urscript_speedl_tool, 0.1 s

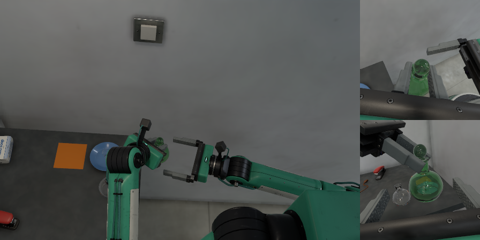R 92 1000 561, -97 10 24, 24 -2 97, 110. L 47 965 580, 45 63 64, 82 0 -58, 27. Camera 1168, 9 82 57, 99 -12 0

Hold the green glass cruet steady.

speedl(in_tool([-0.037, 0.024, 0.128, -0.03, 0.09, 0.07]), a=5) # right
rq_move(0) # right
speedl(in_tool([-0.001, -0.004, 0.003, 0.00, 0.00, 0.00]), a=5) # left
rq_move(254) # left
